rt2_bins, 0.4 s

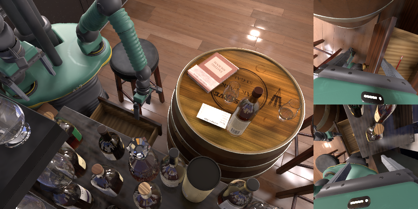R 359 -121 547, 0 0 -100, 31 -95 0, 110. L 446 208 98, 7 -18 -98, 39 -90 19, 110. Base. Camera 979 -85 1172, -41 30 -86, 64 77 -4

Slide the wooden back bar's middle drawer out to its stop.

0 128 128 128 128 128 128 0 111 165 128 128 128 128 0 128 128 128
